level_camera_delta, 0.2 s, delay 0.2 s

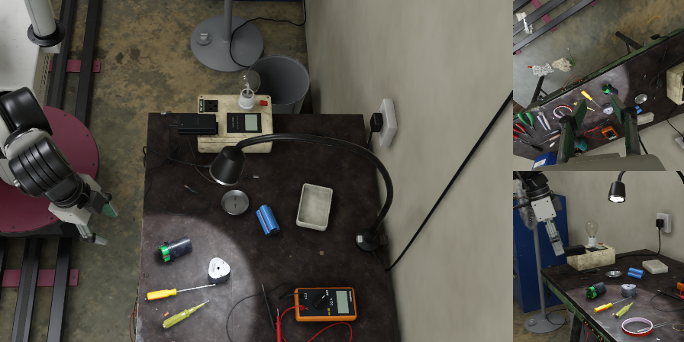R -218 1150 519, 27 96 4, 26 -11 96, 47. Base. Camera 1345, 6 87 49, 100 -7 0

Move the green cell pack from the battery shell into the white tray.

R512545532493439481500 B500500500
